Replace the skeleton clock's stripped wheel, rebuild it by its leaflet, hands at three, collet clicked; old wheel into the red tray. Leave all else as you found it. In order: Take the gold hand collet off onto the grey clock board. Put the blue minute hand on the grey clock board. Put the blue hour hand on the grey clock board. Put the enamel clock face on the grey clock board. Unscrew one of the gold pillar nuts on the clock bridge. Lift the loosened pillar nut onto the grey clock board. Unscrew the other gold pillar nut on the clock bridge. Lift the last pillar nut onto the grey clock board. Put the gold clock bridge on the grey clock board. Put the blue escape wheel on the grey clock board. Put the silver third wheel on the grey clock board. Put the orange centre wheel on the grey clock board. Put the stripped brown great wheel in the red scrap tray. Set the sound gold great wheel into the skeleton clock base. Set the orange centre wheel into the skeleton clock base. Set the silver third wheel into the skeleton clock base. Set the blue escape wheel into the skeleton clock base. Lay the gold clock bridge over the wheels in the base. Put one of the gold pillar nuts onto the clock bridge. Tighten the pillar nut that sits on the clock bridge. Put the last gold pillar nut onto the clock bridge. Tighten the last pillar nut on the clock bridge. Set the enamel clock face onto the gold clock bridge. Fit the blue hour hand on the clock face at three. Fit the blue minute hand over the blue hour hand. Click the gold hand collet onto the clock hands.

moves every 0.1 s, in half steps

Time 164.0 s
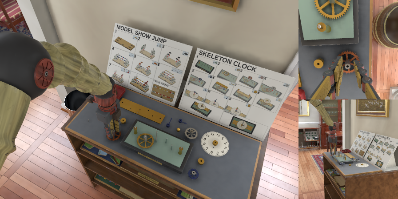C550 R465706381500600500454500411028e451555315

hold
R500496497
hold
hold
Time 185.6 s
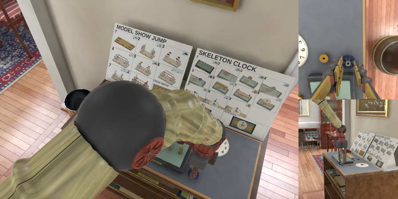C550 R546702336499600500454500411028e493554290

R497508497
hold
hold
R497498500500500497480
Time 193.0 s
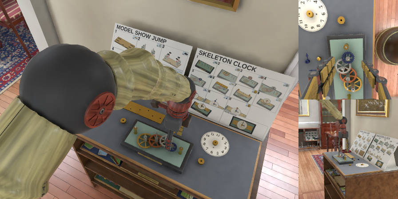C550 R526683361500600500455500411068e477545297

R477466536
R465490558
R456508574
R449512584
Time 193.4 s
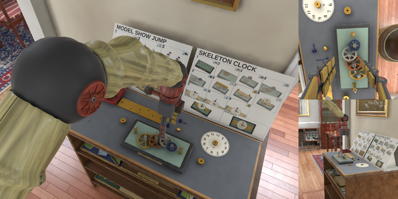C550 R519680373500600499455500411068e474547302

R446512587
R446512587
R446512587
R446514587
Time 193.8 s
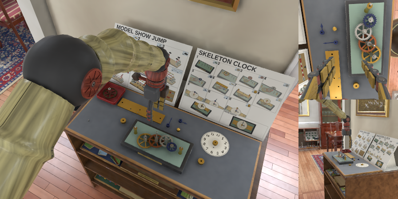C550 R508684392500600499455499411068e470555314

R446516587
R449520584
R457540572
R466558556
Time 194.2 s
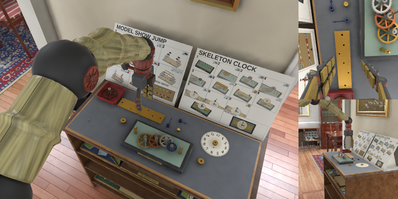C550 R497690411501600499455499411068e465567325

R480570533
R492566514
R500548500
R501528496
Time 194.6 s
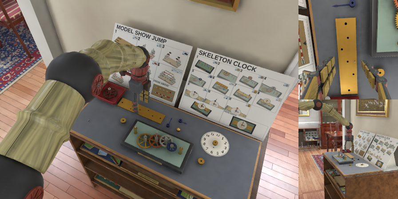C550 R494704416500600499455499411068e465577331

R503510497
hold
hold
hold
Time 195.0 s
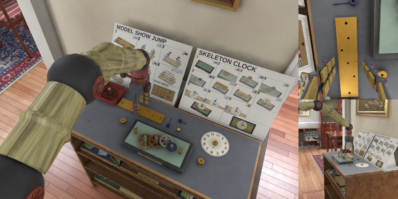C550 R494706416500600499455500411068e465578332

hold
hold
R501494496
hold
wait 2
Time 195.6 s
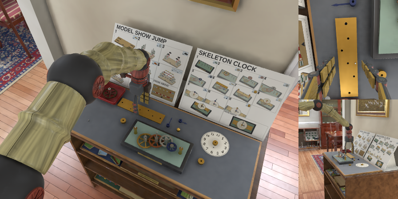C550 R494705416500600500455500411068e465578332

R501508496
R501520496
R501522496
R500514497
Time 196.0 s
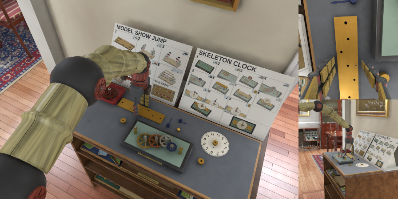C550 R494709415500600499455500411068e465581332

R500506497
R498500496
hold
R500496497501498501477
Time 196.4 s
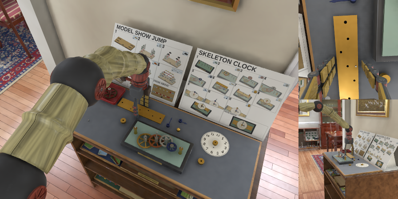C550 R494710415500600500455500411068e465581333

hold
R501496496500500500500
hold
R500496497
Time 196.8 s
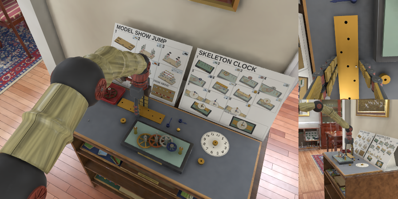C550 R494710415500600500455500411056e466581332

hold
hold
hold
hold
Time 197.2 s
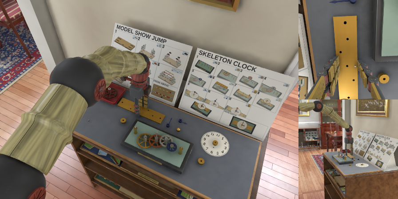C550 R494710415500600500455500411045e466581333

hold
hold
R501498499
R500496500501500499522
R500494500
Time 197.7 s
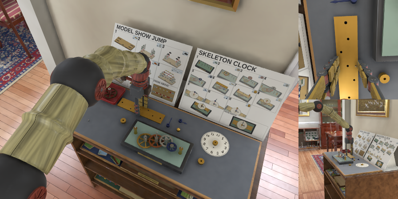C550 R494710416500600499455499411045e466581333

hold
hold
hold
hold
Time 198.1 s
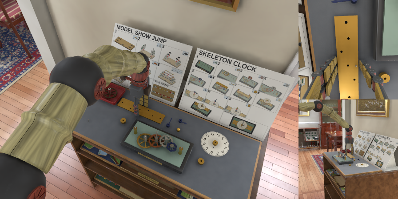C550 R494709416500600500455500411062e465581332

hold
hold
hold
R500500497
R500504497
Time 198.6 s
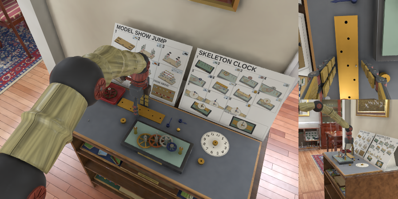C550 R494710416501600500455500411067e465581333

R501506496
hold
R500500497
R500498497501500501477
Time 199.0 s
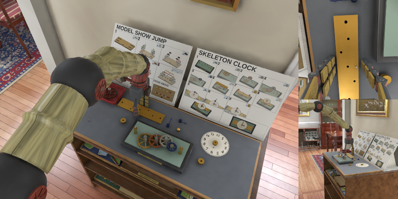C550 R494711416500600500455500411067e465582333

hold
hold
hold
hold
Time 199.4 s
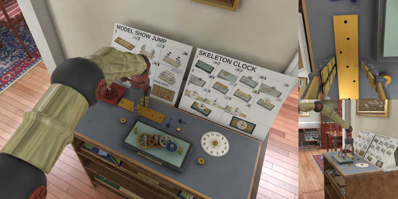C550 R494711416500600500455500411064e466581333

hold
hold
hold
hold
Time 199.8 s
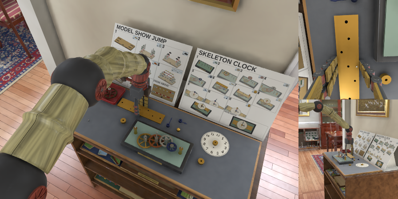C550 R494711416500600500455500411054e466582333

hold
hold
hold
R500486497
R501472496
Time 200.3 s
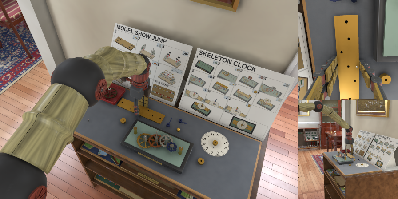C550 R494711416500600500455500411054e466581333

R504442493
R508418483
R514404461
R522410441
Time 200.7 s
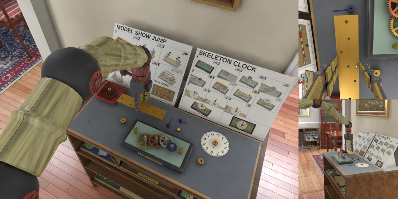C550 R495697412500600501455501411054e465570327

R532424425
R536440413
R538452407
R538452407
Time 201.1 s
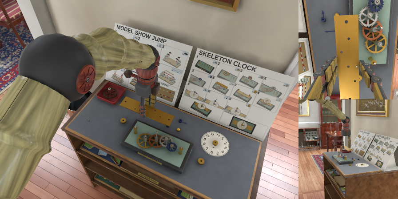C550 R502684394500600501455501411054e467554314

R538452407
R537452408
R534460417
R529474431
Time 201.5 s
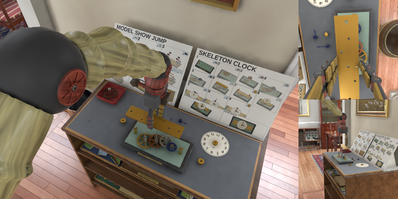C550 R509677377500600501455501411054e468543300

R520498453
R512522473
R505528489
R501520496499500499500
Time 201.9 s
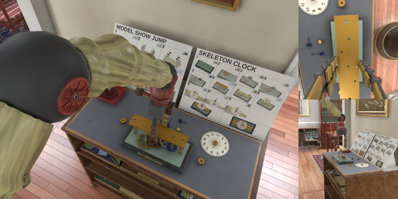C550 R512679369499600500455500411054e470543299

R500504497
R498496496
hold
hold
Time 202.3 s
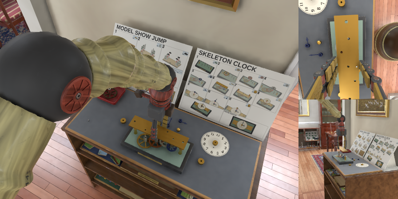C550 R512681368500600500455500411054e470544299

hold
hold
R500494500
R500494500
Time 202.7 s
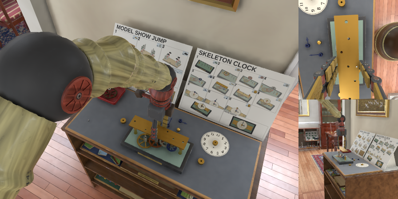C550 R513681369500600500455500411054e470544299

hold
R499494499
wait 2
R500496497
R500498497
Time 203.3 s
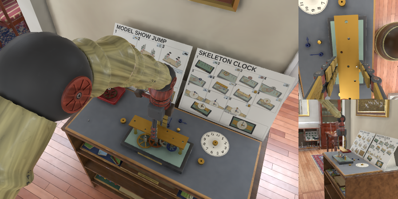C550 R512681369500600500455500411054e470544299

R500502497
R500504500
R499506499
R500504497
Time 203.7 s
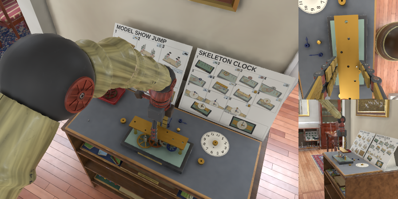C550 R512683369500600500455500411054e471545300

R500506497
R500506497
R500506497
R500504497
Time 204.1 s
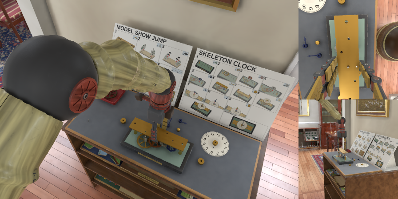C550 R512686369500600500455500411054e471546301

R500504497
R500504497
R500504497
R500506497
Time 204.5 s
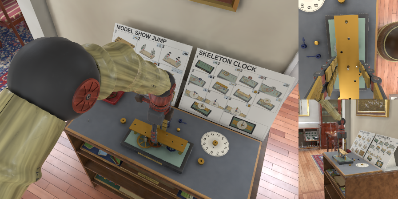C550 R512688369500600500455500411054e472548302

R500506497
R499506499
R500504500
R501504499
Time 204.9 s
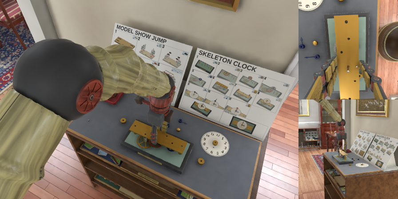C550 R512691369500600500455500411054e473549303

R500504497
R500506497
R500504497
R501504499
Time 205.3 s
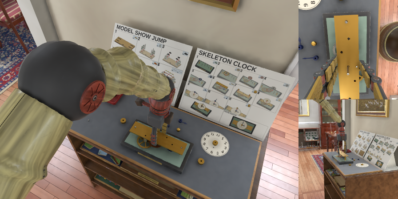C550 R512693369500600500455500411054e473550304

R501502499
hold
R500498497
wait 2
R500494497
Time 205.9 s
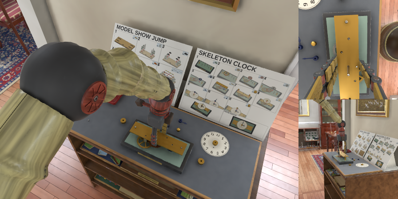C550 R513694369500600500455500411054e473551304

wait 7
R500496497500500500514
hold
hold
hold
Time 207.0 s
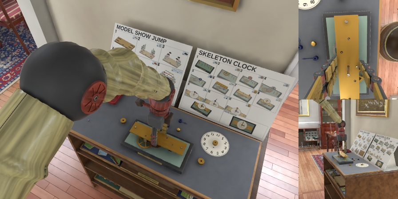C550 R513694369500600500455500411055e473551304

hold
hold
hold
hold
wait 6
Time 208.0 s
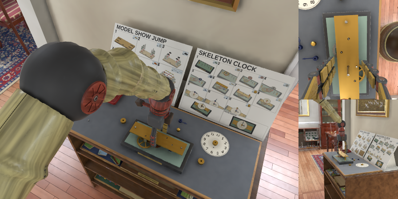C550 R513694369500600500455500411068e473551304

R498488496500496500471
R496476499500486500500
R486464509501460499500
R474462519500432500500
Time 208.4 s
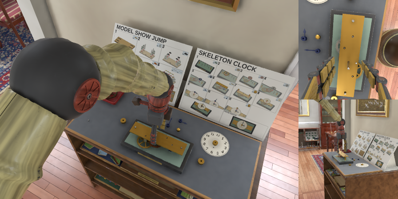C550 R511690370500600500468500405068e472548303

R452476534500414500500
R432496552500406500500
R421506560499400499500
R417506565499396499500
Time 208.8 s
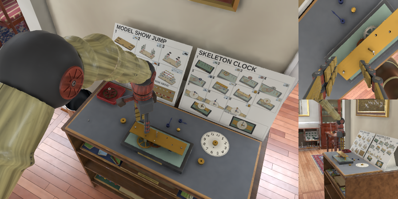C550 R496688382501600499546499411053e465549308

R416504563500394500500
R416506561501394501500
R425514556501394501500
R436526547501394501500
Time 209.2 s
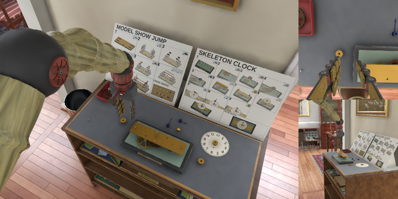C550 R479692395501600499596499471039e457554316

R459544532501402501500
R479554516501416501500
R493546502501444501500
R500528497503474500500
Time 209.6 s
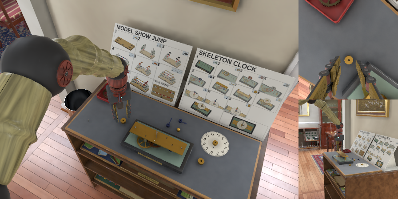C550 R474702399500600499597500523039e455562322

R501510496501492499500
hold
hold
R501498499501500501500
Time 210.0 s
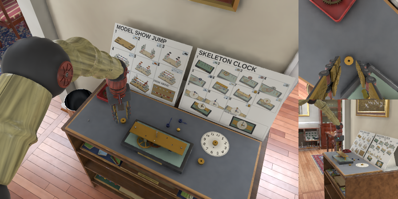C550 R474703399500600500597500525039e455562323

hold
hold
R500504497
R501512499
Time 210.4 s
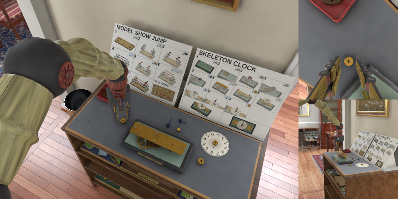C550 R474704399500600500597500525039e455563323

R501522499
R501524499
R500520497
R501510499
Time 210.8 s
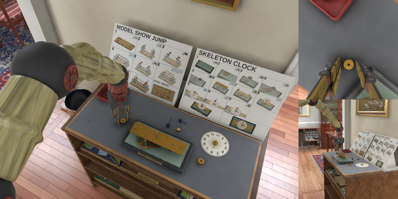C550 R474710399500600500597500525039e455567325

hold
hold
R500496497500500500477
hold
hold
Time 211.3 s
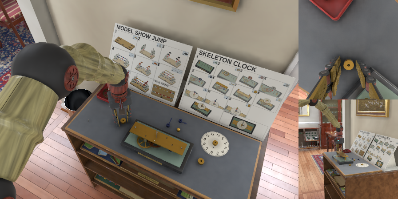C550 R474710399500600500597500525038e455567325

hold
hold
hold
hold
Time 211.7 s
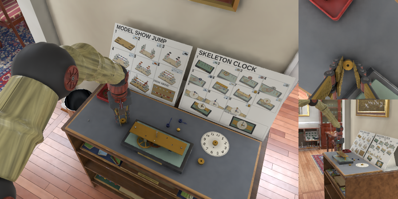C550 R474710399500600500597500525024e455567325

hold
hold
R501496499500500500490
hold
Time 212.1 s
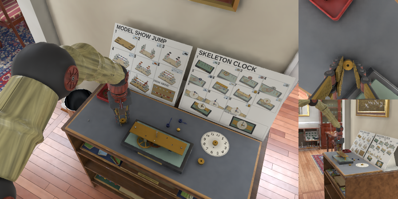C550 R474710399500600500597500525023e455567325

hold
hold
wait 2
R501486496500496500500
R501472496500486500500
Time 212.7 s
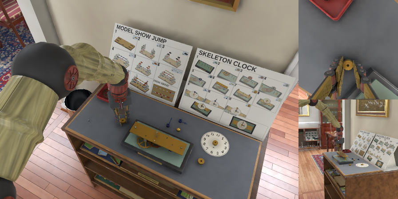C550 R474710399500600500597500525023e455567325

R503452494501454499500
R507438490500422500500
R512434481500404500500
R518438475499400499500
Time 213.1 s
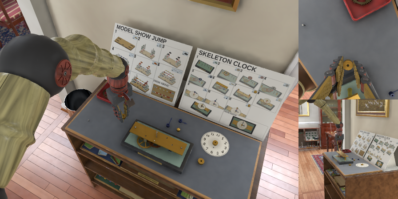C550 R476698398500600501572500570023e455559320

R523444470499398499500
R529450464499398499500
R534456455499398499500
R537460449499396499500
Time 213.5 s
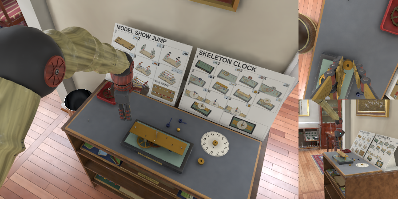C550 R482688390500600501504499600023e457550312

R538466451499396499500
R535476454499400499500
R526502467499404499500
R515522481499414499500
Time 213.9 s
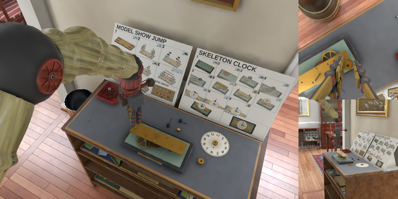C550 R489684381500600501434499576023e460545306

R505530491499446499500
R503520497500478500500
R501508496
hold
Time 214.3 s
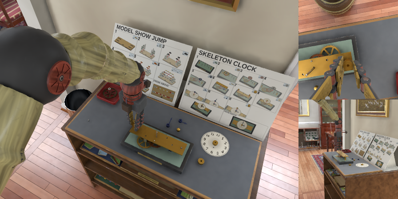C550 R489689381500600500418500557023e461548308

hold
hold
R500498497
R500500497
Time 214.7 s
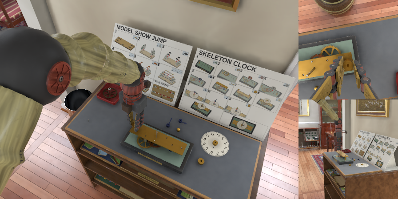C550 R489689380500600500418500557023e461548308

R500500497
R501502499
R501502499
R500504497
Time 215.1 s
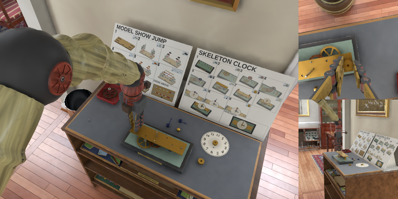C550 R489690380500600500418500557023e461549308

R500502497
hold
hold
R501498496500550500504
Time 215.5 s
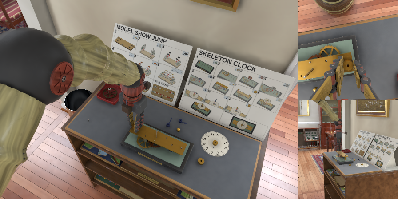C550 R489691381500600500418500557023e461549309

R501498496500598500500
R500498494501618501500
R500498494501620501500
R500498494501622501500
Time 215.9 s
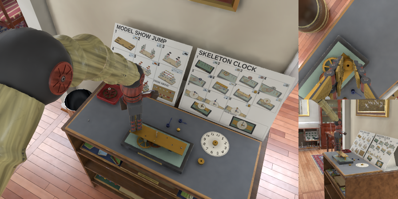C550 R489691381501600500484500599023e461549309

R500498494500622503500
R500498494500620503500
R500498494500620503500
R500498494501620501500
